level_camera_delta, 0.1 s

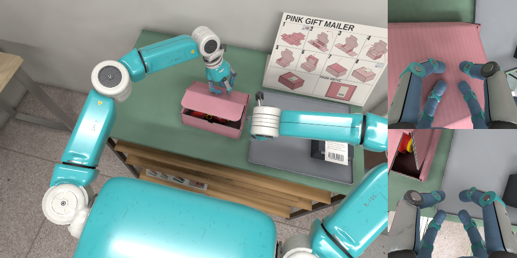R 205 732 359, 19 91 36, 75 10 -65, 30, tips 0 -22 123, 21 0 123, 0 21 123, -22 0 123. L 97 734 525, 35 93 -11, 84 -26 47, 30, tips 0 22 124, 21 0 123, 0 -21 123, -21 0 123. Base. Camera 1723, -2 90 44, 100 2 0

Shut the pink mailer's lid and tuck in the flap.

R468498454471482517501t500500500i500500500m500500500 L500501500500500500502t500500500i500500500m500497501r500500500 B500500500
